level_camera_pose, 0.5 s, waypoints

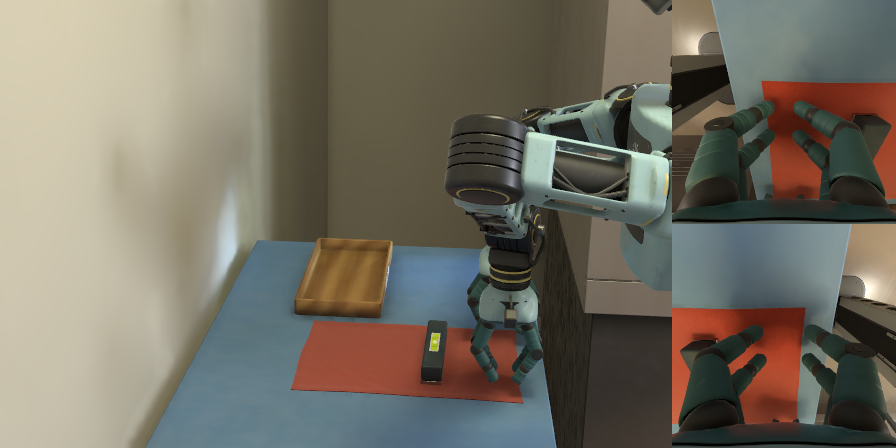R 274 719 1687, 0 100 0, 99 0 -13, 42, tips 19 -29 131, 19 29 131, -19 29 131, -19 -29 131. L 253 718 1504, 0 100 0, -99 0 13, 19, tips 19 18 131, 19 -18 131, -19 -18 131, -19 18 131. Base. Camera 754, 0 31 95, 100 0 0
R569680672500600500599500487042t500500500i500500500m500500500r500500500 L563680626500600500401500513019t500500500i500500500m500500500r500500500 B500500500

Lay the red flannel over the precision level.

R569686672500600500599500487019t500509499i500489498m500488498r500510499 L563686626500600500401500513019
